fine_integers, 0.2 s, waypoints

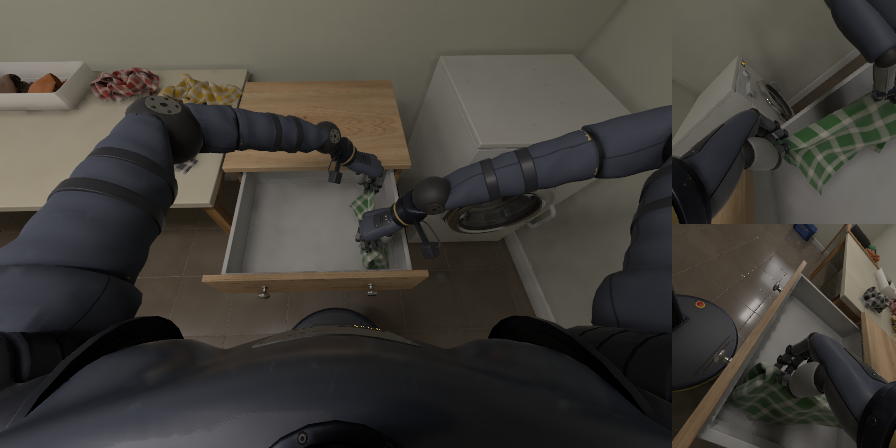R 346 -101 819, -1 -11 -99, -2 99 -11, 0, tips 15 44 122, 25 57 125, 4 58 125, -13 55 122, -28 54 109. L 534 -100 818, 0 -11 -99, 0 99 -11, 0, tips 19 -54 119, 22 -65 127, 4 -50 123, -12 -51 122, -27 -53 110. Base. Head 0 62. Camera 115 1 1376, 47 0 -88, 0 -100 0
34591,-10092,81918,255,-31296,1672,0,1543,4437,12246,2524,5675,12541,357,5794,12501,-1301,5456,12238,-2784,5433,10942,53352,-10014,81846,-71,31367,-1662,0,1861,-5441,11905,2204,-6461,12738,401,-5005,12259,-1243,-5103,12172,-2717,-5320,10952,0,0,0,-12,10803

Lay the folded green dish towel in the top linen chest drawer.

34593,-8092,79918,213,-31313,1704,0,2048,7714,10282,2000,3805,11594,465,4726,11965,-1224,5302,12151,-2793,5473,10943,53354,-8014,79846,-62,31363,-1735,0,2062,-7582,10410,1958,-3457,11527,428,-4785,12038,-1244,-5190,12174,-2800,-5461,10953,0,-1,10,-18,10802
